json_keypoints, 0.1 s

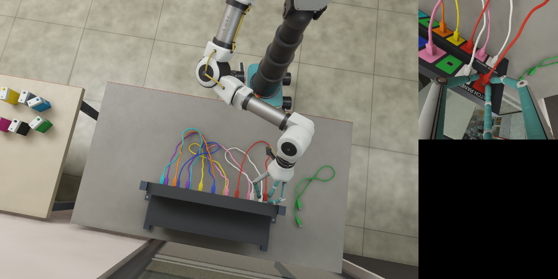R 713 -118 181, 55 -9 -83, 11 99 -3, 23, tips 0 -31 199, 10 5 199, -10 5 199. Base. Camera 712 -331 1218, -20 -1 -98, -3 100 0
{"arm": {"points": [646.7, -107.4, 280.5, 710.5, -139.5, 181.7, 715.3, -97.2, 180.3], "thumb": [0.0, -31.2, 199.4], "index": [9.7, 5.4, 199.2], "middle": [-9.6, 5.0, 198.9]}, "base": [0.0, 0.0, 0.000]}

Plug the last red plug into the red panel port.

{"arm": {"points": [641.1, -106.6, 279.5, 705.1, -138.9, 180.9, 710.1, -96.6, 179.5], "thumb": [0.0, -30.7, 198.7], "index": [9.5, 5.5, 199.3], "middle": [-9.6, 5.5, 199.3]}}
